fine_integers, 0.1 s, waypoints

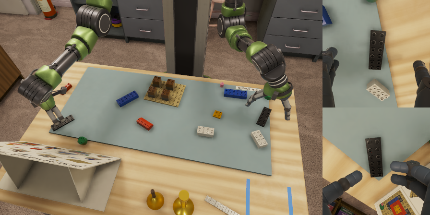R 653 -392 64, 0 1 -100, 64 77 0, 43, tips 0 -30 129, 12 29 131, -12 30 130. L 452 421 64, 0 0 -100, 32 95 0, 126, tips 0 75 145, 12 -74 147, -12 -74 147. Base. Camera 1065 198 816, -57 -20 -80, -24 97 -6
65290,-39176,6435,-10617,-29509,-66,4272,0,-3031,12923,1152,2928,13057,-1151,2975,13047,45182,42140,6375,-5099,-30978,6,12610,0,7540,14540,1151,-7384,14682,-1152,-7358,14663,0,0,0

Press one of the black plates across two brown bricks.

65205,-39177,5739,-10763,-29510,46,4308,0,-3039,12914,1152,2905,13052,-1152,2986,13012,45172,42058,6368,-5097,-30966,11,12610,0,7240,14540,1151,-7184,14682,-1151,-7158,14663,72,-10,3
